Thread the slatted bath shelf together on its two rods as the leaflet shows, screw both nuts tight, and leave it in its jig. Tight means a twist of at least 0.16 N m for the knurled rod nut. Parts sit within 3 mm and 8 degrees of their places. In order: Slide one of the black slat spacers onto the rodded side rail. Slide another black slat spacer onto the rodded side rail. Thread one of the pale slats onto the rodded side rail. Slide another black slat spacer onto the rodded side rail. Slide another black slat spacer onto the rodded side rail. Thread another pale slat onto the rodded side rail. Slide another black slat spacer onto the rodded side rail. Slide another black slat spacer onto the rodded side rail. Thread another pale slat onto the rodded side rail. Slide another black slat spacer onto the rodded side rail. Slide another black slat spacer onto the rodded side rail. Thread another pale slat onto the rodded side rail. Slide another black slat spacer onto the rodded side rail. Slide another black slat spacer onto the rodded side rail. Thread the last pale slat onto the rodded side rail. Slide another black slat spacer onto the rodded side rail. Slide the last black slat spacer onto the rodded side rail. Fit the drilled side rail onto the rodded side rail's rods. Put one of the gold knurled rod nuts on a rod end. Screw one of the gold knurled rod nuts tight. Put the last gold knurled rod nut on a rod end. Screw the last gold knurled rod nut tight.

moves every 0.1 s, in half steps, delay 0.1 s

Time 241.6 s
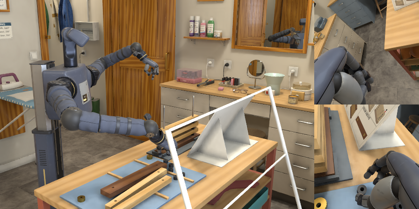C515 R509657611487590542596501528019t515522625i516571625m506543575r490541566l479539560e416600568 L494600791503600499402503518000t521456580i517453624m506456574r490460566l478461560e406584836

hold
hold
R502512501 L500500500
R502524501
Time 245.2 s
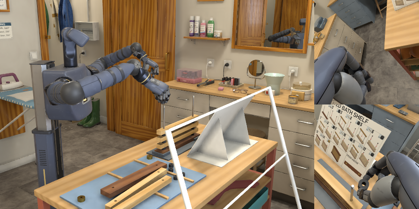C515 R506598636513590542595500470007t516533625i515564626m507545563r490543557l478542552e417573570 L494600791503600500402503518000t521456580i517453624m506456574r490460566l478461560e406584836

hold
hold
hold
R501502498
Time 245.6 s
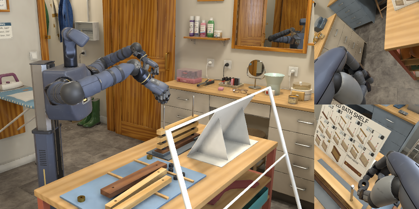C515 R506598636513590542595500470006t515533624i515564626m507544565r490543557l478542552e417573570 L494600791503600499402503518000t521456580i517453624m506456574r490460566l478461560e406584836

R501502498
hold
hold
R501504510
R503506518498500499500
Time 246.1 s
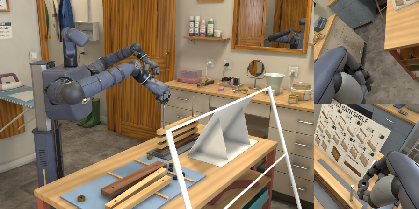C515 R506598636513590542595500470006t515533624i515564626m507544565r490543557l478542552e418573570 L494600791503600499402503518000t521456580i517453624m506456574r490460566l478461560e406584836

R505508524
R506508522
R503508518
R501506510
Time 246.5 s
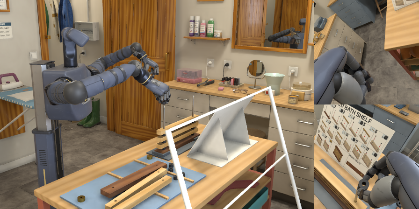C515 R507600641514590541595499470006t515533624i515564626m507544565r490543557l478542552e421573572 L494600791503600499402503518000t521456580i517453624m506456574r490460566l478461560e406584836

R501506503
R500506500
R500508500
R500510500
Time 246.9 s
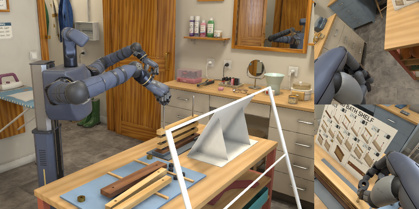C515 R507601642514590541595499470006t515533624i515564626m507544565r490543557l478542552e421573572 L494600791503600500402503518000t521456580i517453624m506456574r490460566l478461560e406584836

R500516500
R500526500e498502499
R500542500
R500558500
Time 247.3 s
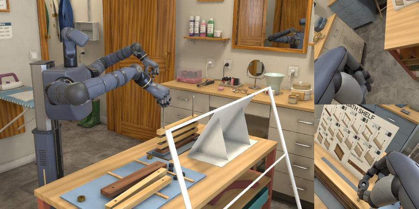C515 R507606642514590541595499470006t515533624i515564626m507544565r490543557l478542552e421575571 L494600791503600499402503518000t521456580i517453624m506456574r490460566l478461560e406584836

R500576500
R499584497
R498578499
R500566500
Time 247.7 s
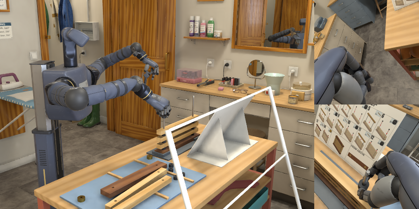C515 R507622641513590541595499470006t515533624i515564626m507544565r490543557l478542552e421582570 L494600791503600499402503518000t521456580i517453624m506456574r490460566l478461560e406584836

R500548500e499514497
R500532500t500504499i500495498
R500514500t500501500i500498500
Rt500499500i500501500
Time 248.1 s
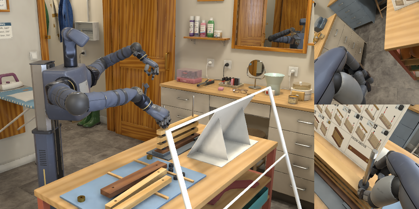C515 R507631642514590541595499470006t515532624i515564625m507544565r490543557l478542552e421584570 L494600791503600499402503518000t521456580i517453624m506456574r490460566l478461560e406584836

Rt500498500i500502500
Rt500497500i500504500
Rt500496500i500505500
Rt500493500i500505500m500499503r500500502l500499502
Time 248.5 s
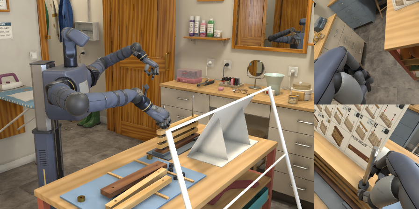C515 R507631642514590541595499470011t515530624i515567626m507544565r490543557l478542552e421584570 L494600791503600499402503518000t521456580i517453624m506456574r490460566l478461560e406584836

Rm500500506r500497504l501497503
Ri500501500m500500506r500497504l500499503
Rt500498500m500500506r500499503
Rm500500502r500500502l500500502
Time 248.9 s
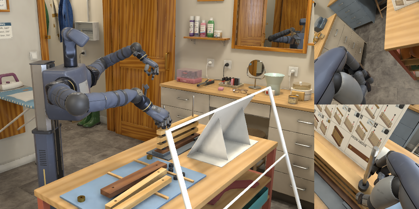C515 R507631642514590541595499470018t515524624i515571626m507544571r490540561l478540555e421584570 L494600791503600499402503518000t521456580i517453624m506456574r490460566l478461560e406584836

Rm499500502r500500502
Rm499500502r500499503
Rr500500502l500500502
Rm500500501r500500502
R499498497
R495490485r500500501l501500501
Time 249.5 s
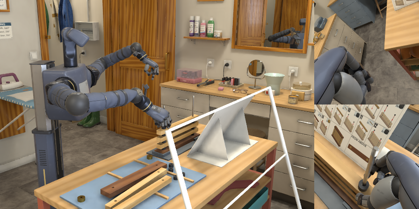C515 R507631642514590541595499470019t515523624i515571626m506543574r490540565l478539558e421584570 L494600791503600499402503518000t521456580i517453624m506456574r490460566l478461560e406584836

R489480468l501500501
R482474443
R477472424500502500500
R475484411500516500500
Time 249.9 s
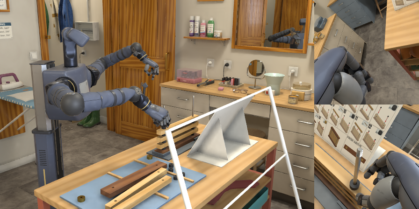C515 R505627633514590541595499470019t515523624i515571626m506543574r490540566l479539559e412584566 L494600791503600499402503518000t521456580i517453624m506456574r490460566l478461560e406584836

R473500403500532500500
R473512392500540500500e430510480
R470516381500542500500e427508483 Le503504499
R469520375500544500500e426508487
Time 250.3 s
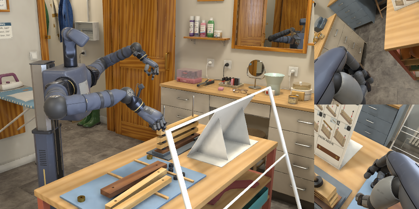C515 R500627611523590537586499449019t515523624i515571626m506543574r490540566l479539559e396586561 L494600791503600499402503518000t521456580i517453624m506456574r490460566l478461560e406584836

R469520375500544500500
R470518376500544500500
R470520376499544502500
R470520376499544502500
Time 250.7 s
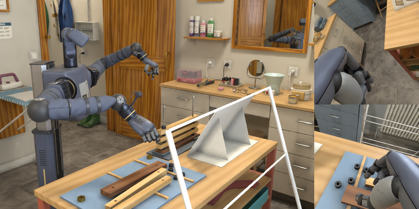C515 R493631584534590529565499424019t515523624i515571626m506543574r490540566l479539559e384589560 L494600791503600499402503518000t521456580i517453624m506456574r490460566l478461560e406585836

R469518375500544500500
R469520375500544500500
R469520378500544500500
R469520378500544500500
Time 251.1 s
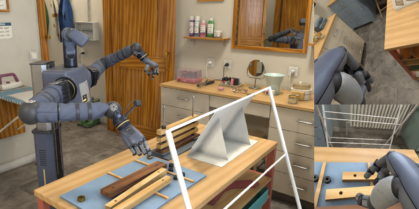C515 R487635557541590517538500407019t515523624i515571626m506543574r490540566l479539559e377590560 L494600791503600499402503518000t521456580i517453624m506456574r490460566l478461560e406585836

R472518377500544500500
R472518377499544502500
R472518377499542502500
R472520377498542499500
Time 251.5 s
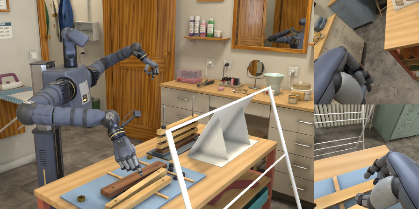C515 R481639530544590503507500400019t515523624i515571626m506543574r490540566l479539559e378590560 L494600791503600499402503518000t521456580i517453624m506456574r490460566l478461560e406585836

R472520382498544499500
R476526398500542500500e538496499
R484536421500534500500e542496499
R489552447497520501500e534504501
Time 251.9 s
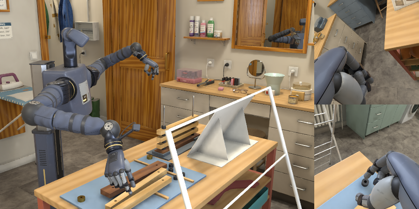C515 R476645506543590491477501403019t515523624i515571626m506543574r490540566l479539559e385590560 L494600791503600499402503518000t521456580i517453624m506456574r490460566l478461560e406583836

R493562468497508501500e526508499
R497556485
R500538496
R499520502
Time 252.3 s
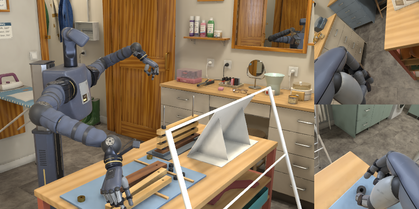C515 R474656500542590487471500404019t515523624i515571626m506543574r490540566l479539559e390592560 L494600791503600500402503518000t521456580i517453624m506456574r490460566l478461560e406584836

R499506502
hold
hold
R502512501
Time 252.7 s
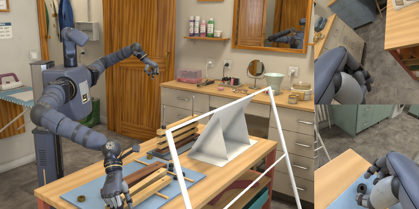C515 R474658500542590487471500404019t515523624i515571626m506543574r490540566l479539559e390592560 L494600791503600499402503518000t521456580i517453624m506456574r490460566l478461560e406584836

R502524501
R500526500
R500520500t500504500i500495500
Rt500505500
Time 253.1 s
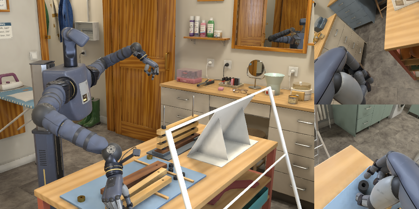C515 R474663500542590487471500404018t515523624i515570626m506543574r490540566l479539559e391593561 L494600791503600500402503518000t521456580i517453624m506456574r490460566l478461560e406584836

R500502500t500505500i500494500
Rt500505500i500494500
Rt500504500i500494500
Rt500504500i500494500
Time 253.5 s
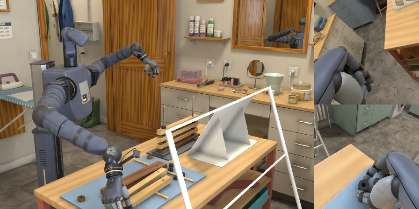C515 R474663500542590487471500404009t515529625i515564626m506543574r490540566l479539559e391593561 L494600791503600499402503518000t521456580i517453624m506456574r490460566l478461560e406584836

Rt500502499i500496499
Rt500507498i501492497m500500499r500501499l500500499
Rt501513496i502487495m500500497r500500497l500500497
Rt501515495i502487495
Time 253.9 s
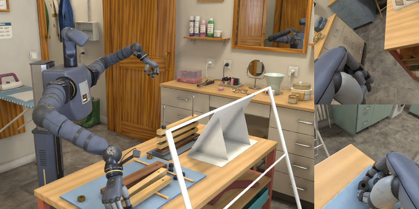C515 R474663500542590487471500404007t515530624i516561625m506543573r490540565l479540558e391593561 L494600791503600500402503518000t521456580i517453624m506456574r490460566l478461560e406584836

R500498500t501515496i502487496m500500497r500500497
R500486500m500500497r500500497l501501498
R500468500m500500497l501501498
R500446504m500500497r500500497l501501498
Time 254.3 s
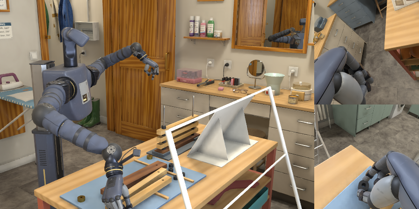C515 R475660500542590487471500404006t516531624i515561625m506544569r490540561l479540555e390593560 L494600791503600500402503518000t521456580i517453624m506456574r490460566l478461560e406584836

R501430514m500500497r500500497l500500498
R507424543500492500500
R512428572500484500500m500500497r500501498l500500498
R517438598502480501500
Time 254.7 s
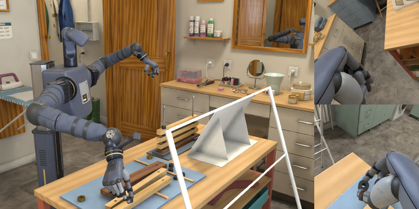C515 R476645508543590489476500403007t516531624i515561625m506544566r491540558l479540553e384590560 L494600791503600500402503518000t521456580i517453624m506456574r490460566l478461560e406584836

R521448612502478501500m500500497r499501498
R521452619500476500500
R521452619500476500500m500501498r499501499l500501499
R521454619502476501500
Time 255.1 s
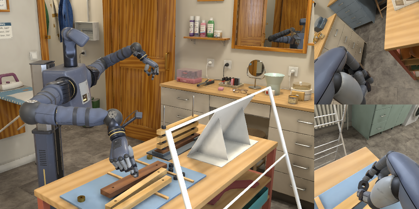C515 R480634533544590496492499400007t516531624i515561625m506544563r490541557l479541552e379589560 L494600791503600500402503518000t521456580i517453624m506456574r490460566l478461560e406584836

R521454619502476501500
R523454620502476501500r500502499
R523454620502476501500
R523454620502476501500e534482501 Le498500499
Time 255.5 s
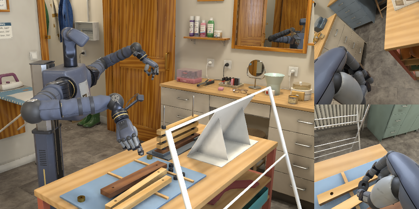C515 R484624558543590504509499400007t516531624i515561625m506545563r490543556l478542551e383588560 L494600791503600500402503518000t521456580i517453624m506456574r490460566l478461560e406584836

R523454620500476500500e540476503
R521452619501476498500
R521454619502476501500
R521452619502476501500
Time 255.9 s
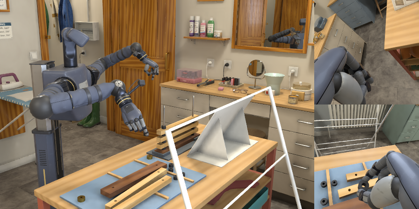C515 R488614584543590511526499404007t516531624i515561625m506545563r490543556l478542551e393583561 L494600791503600500402503518000t521456580i517453624m506456574r490460566l478461560e406585836

R522452617502476501500
R520452616500476500500e570462522
R522452617500476500500e575456530
R527456617500474500500e577458535
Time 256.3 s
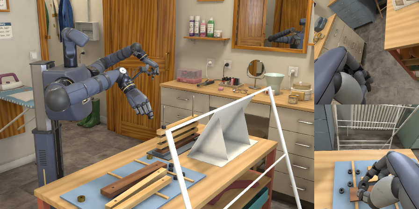C515 R493603609540590518543499410007t516531624i515561625m506545563r490543556l478542551e408576565 L494600791503600500402503518000t521456580i517453624m506456574r490460566l478461560e406585836

R534460617502474501500
R547470613502476501500
R558478610500478500500
R570488606500478500500e585476565
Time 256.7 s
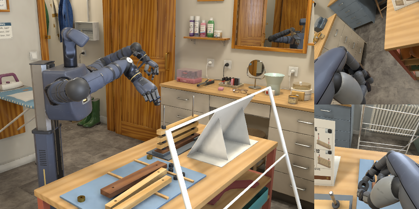C515 R502597633535590525558500418007t516531624i515561625m506545563r490543556l478542551e427569576 L494600791503600500402503518000t521456580i517453624m506456574r490460566l478461560e406584836

R580494602501478498500e576482565
R582498598501476498500e573490570
R583500597501476498500e569498573
R585500596501478498500e564500577
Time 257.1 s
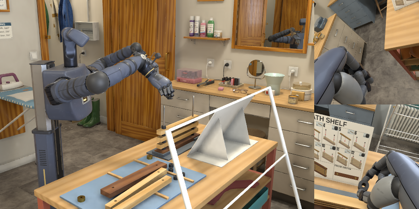C515 R519596655530590531571500429007t516531624i515561625m506545563r490543556l478542551e443566592 L494600791503600500402503518000t521456580i517453624m506456574r490460566l478461560e406584836

R585500596501478498500e560502584
R583502592501478498500e553506584
R579504587501478498500e547510583
R567506576e539508580
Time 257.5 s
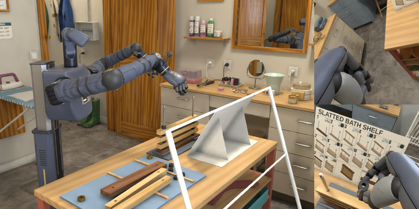C515 R536596676524590535581501442007t516531624i515561625m506545563r490543556l478542551e454567610 L494600791503600500402503518000t521456580i517453624m506456574r490460566l478461560e406585836

R553508561
R539508541
R526506527
R514502513
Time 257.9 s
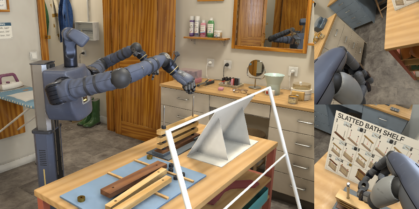C515 R545598686524590536582501443007t516531624i515561625m506545563r490543556l478542551e459568623 L494600791503600500402503518000t521456580i517453624m506456574r490460566l478461560e406584836

hold
hold
R499500497
hold
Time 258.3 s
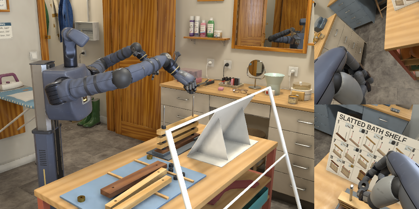C515 R545598687525590536582500443007t516531624i515561625m506545563r490543556l478542551e459569624 L494600791503600499402503518000t521456580i517453624m506456574r490460566l478461560e406584836

hold
R505504507
R512508516t499514496
R516510521
R516508521
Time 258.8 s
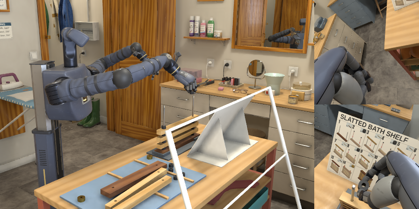C515 R547599689525590536582500443007t515531624i515561625m506545563r490543556l478542551e461570627 L494600791503600500402503518000t521456580i517453624m506456574r490460566l478461560e406584836

R510506515
R506506510
R503506502
R500506500t502514496
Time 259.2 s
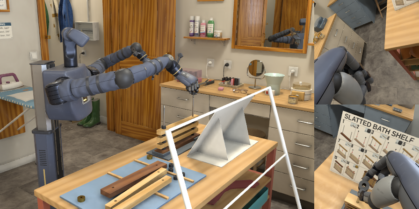C515 R549601692525590536582500443007t514531624i515561625m506545563r490543556l478542551e461571630 L494600791503600499402503518000t521456580i517453624m506456574r490460566l478461560e406584836

R498508499
R500510500
R501516498
R500526500
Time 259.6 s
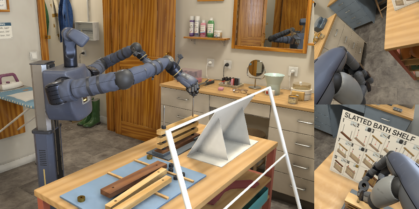C515 R549602692525590536582500443007t515531624i515561625m506545563r490543556l478542551e462572630 L494600791503600499402503518000t521456580i517453624m506456574r490460566l478461560e406584836

R498542499e502514492
R500558500e502520492
R501574498
R500586500
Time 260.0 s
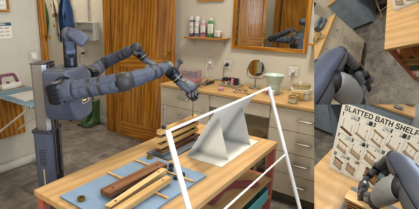C515 R549613692525590536582500443007t515531624i515561625m506545563r490543556l478542551e462577628 L494600791503600500402503518000t521456580i517453624m506456574r490460566l478461560e406584836

R500580500
R500566500
R498546499
R498530499t501511497i502490497
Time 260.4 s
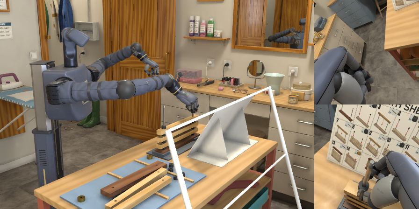C515 R549628692525590536582500443007t515531624i515561625m506545563r490543556l478542551e463585627 L494600791503600499402503518000t521456580i517453624m506456574r490460566l478461560e406584836

R498514499t500504499i500496499
Rt500499500i500501500
R500500500t500498500i500502500
Rt500497500i500503500
